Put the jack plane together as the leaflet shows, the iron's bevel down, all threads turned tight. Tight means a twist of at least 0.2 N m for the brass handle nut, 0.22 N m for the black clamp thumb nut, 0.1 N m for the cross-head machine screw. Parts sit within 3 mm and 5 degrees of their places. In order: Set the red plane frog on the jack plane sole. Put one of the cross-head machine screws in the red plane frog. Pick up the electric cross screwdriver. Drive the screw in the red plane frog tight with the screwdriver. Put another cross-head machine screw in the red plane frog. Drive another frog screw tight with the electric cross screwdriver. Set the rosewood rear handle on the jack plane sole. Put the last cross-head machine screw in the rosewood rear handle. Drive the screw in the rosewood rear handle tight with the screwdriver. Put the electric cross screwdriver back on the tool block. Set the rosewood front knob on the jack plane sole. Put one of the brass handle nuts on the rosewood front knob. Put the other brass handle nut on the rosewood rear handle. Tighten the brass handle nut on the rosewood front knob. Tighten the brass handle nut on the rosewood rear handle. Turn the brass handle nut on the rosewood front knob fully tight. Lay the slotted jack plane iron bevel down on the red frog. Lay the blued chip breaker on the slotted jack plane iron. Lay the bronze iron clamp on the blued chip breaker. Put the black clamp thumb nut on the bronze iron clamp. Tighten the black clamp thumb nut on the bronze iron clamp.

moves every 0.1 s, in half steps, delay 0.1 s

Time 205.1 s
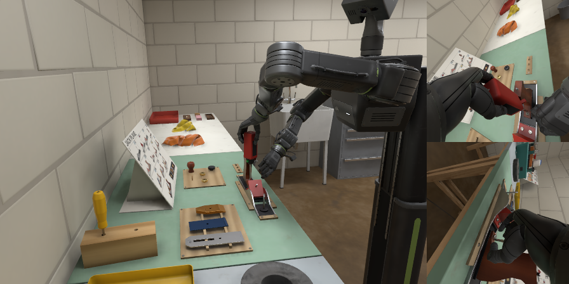C516 R547618526439578514476498403018t514518591i514561592m505537562r492534556l482533550e611564606 L535579522502600504573501432035t507486604i518439605m505437606r490438603l476442592e545506435

R515474520485530465500
R512476521485532465500
R512476521485532465500 Lt508456481i498524491
R511478522483532464500
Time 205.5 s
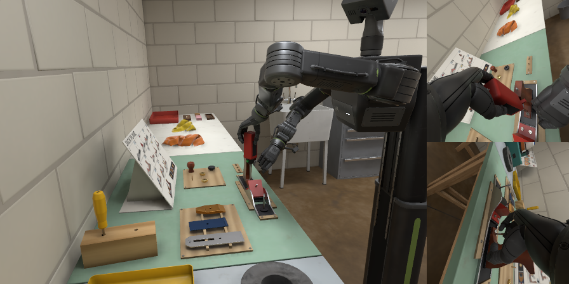C516 R550615530458589515459496409018t514518590i514561592m505537562r492534556l482533550e611561608 L535579522502600504573501432035t507486604i518439605m505437606r490438603l476442592e545506435

R512478521483532464500
R510478521482532466500
R508478520482530466500 Lt507456481
R506476519478530468500
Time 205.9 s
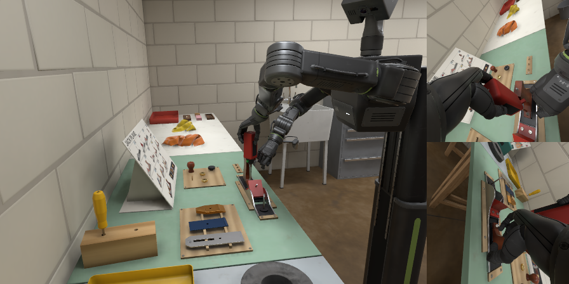C516 R552612533479597512443497418018t514518590i514561592m505537562r492534556l482533550e611557611 L535579522502600504573501432035t507486604i516438605m504437605r490438603l476442592e545506435

R504474519477530470500
R502472518473532472500
R500472517472532474500
R499472516471532475500 Lt506457481i501524492
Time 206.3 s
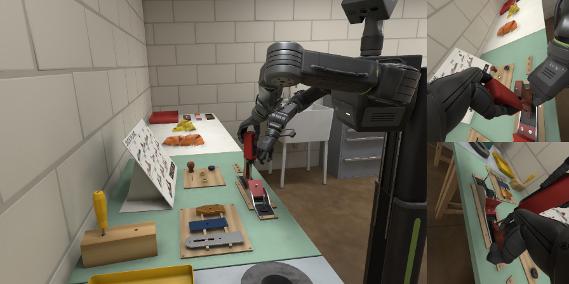C516 R552608536496600500430497429018t514518590i514561592m505537562r492534556l482533550e613553613 L535579522502600504573501432035t506486604i516438605m504437605r489438603l476442592e545506435

R499472516471532475500
R497470515471532475500
R499472516471530475500
R498474513471528478500
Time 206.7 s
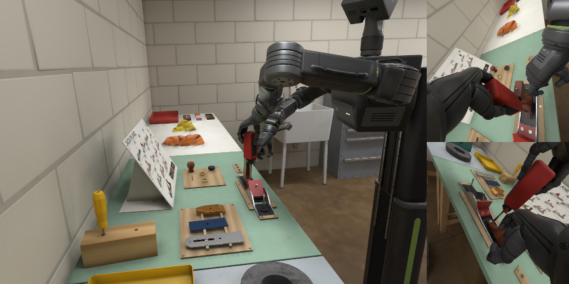C516 R552603538508598484418498443018t514518590i514561592m505537562r492534556l482533550e615549615 L535579522502600504573501432035t504485603i518439605m505437606r490437603l476442592e545506435

R501478513475526480500
R502482508481520485500
R501488506488514489500
R501492503
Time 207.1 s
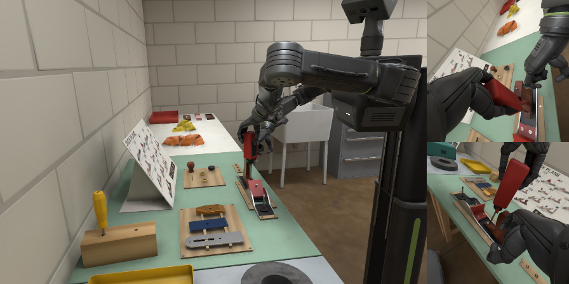C516 R552600540515594471411500453018t514518590i514561592m505537562r492534556l482533550e617546617 L535579522502600504573501432035t504485603i518439605m505437606r490437603l476442592e545506435

hold
hold
hold
hold
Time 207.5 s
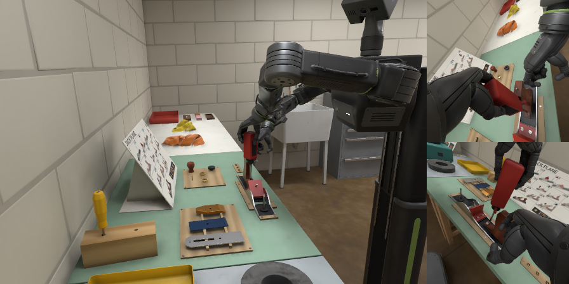C516 R552600540516594469411500455018t514518590i514561592m505537562r492534556l482533550e617545617 L535579522502600504573501432035t504485603i518439605m505437606r490437603l476442592e545506435

Lt510457482r501509498
hold
hold
L506496499
L510496500
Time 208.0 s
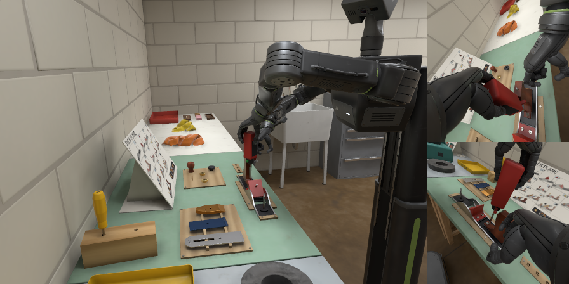C516 R552600540516594469411500455018t514518590i514561592m505537562r492534556l482533550e617545617 L535579522502600504573501432035t504485603i518439605m505437605r490438603l476442592e545506435

L514496497503500499500
L516496494
L517496490
L515496489
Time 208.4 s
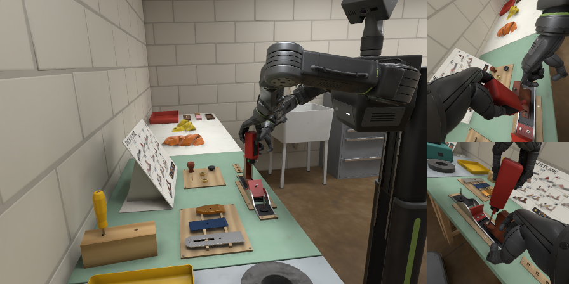C516 R552600540516594469411500455018t514518590i514561592m505537562r492534556l482533550e617545617 L537579522502600505573502432035t504485603i518439605m505437605r490438603l476442592e545506434

L512496486
L509496484
L505496486
L501496488
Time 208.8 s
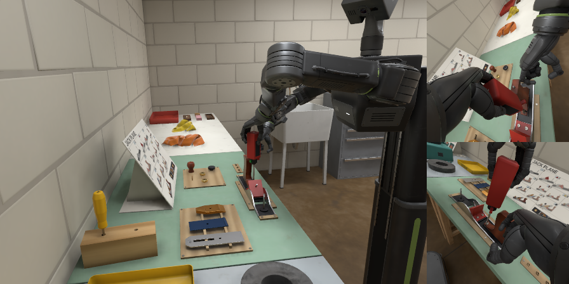C516 R552600540516594469411500455018t514518590i514561592m505537562r492534556l482533550e617545617 L538579520502600505573502432035t504485603i518439605m505437605r490438603l476442592e545506432

hold
L498496496
hold
L498496499
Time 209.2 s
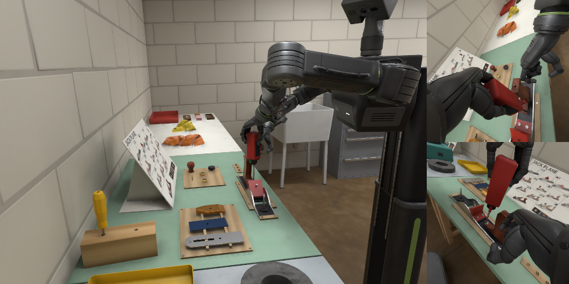C516 R552600540516594469411500455018t514518590i514561592m505537562r492534556l482533550e617545617 L537579520503600505573502432035t504485603i518439605m505437605r490438603l476442592e545506432

L498496499
L498494499t510457482r500508498
hold
L499494497
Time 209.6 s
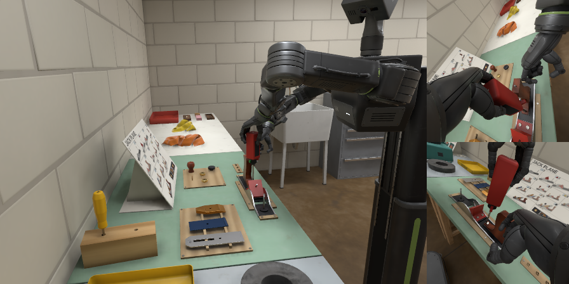C516 R552600540516594469411500455018t514518590i514561592m505537562r492534556l482533550e617545617 L537579520503600505573502432035t505485604i518439605m505437605r489438603l476442592e545506432

L498496496
L497496498
hold
hold
